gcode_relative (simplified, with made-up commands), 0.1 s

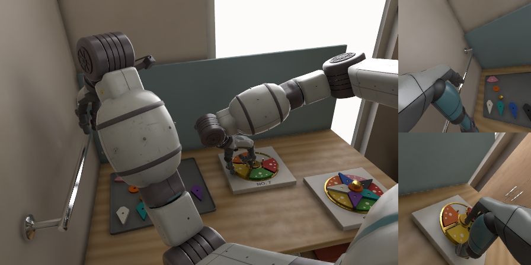R 609 -374 53, -4 -11 -99, -35 -93 12, 40, tips 21 16 153, 21 99 155, 9 54 93. L 723 70 361, 0 0 -100, -100 0 0, 119, tips 21 14 152, 30 -130 154, 6 -130 154. Base. Camera 104 377 723, 60 -63 -50, -74 -67 -5

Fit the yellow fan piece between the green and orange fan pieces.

T1 G91 G1 X-0.5 Y-2.2 Z0.2 A0.0 B0.0 C0.0 S39.7
